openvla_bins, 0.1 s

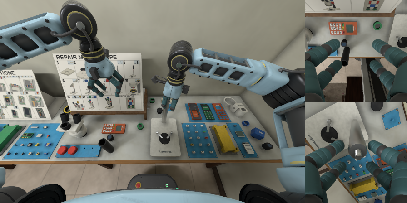R 81 10 462, 1 62 79, 41 -72 56, 32, tips 19 -24 131, 19 25 131, -19 24 131, -19 -24 131. L -169 -43 403, 0 64 77, 100 0 0, 45, tips 19 31 131, 19 -30 131, -19 -30 131, -19 30 131. Base. Head 0 50. Camera 1369, 0 -64 -77

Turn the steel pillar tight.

128 128 129 129 126 126 73 128 128 128 128 128 128 128 128 128 128 128 128 128 128 128 128 128 128 102 128 128 128 128 128 128 128 128 128 128 128 128 128 128 128 128 128
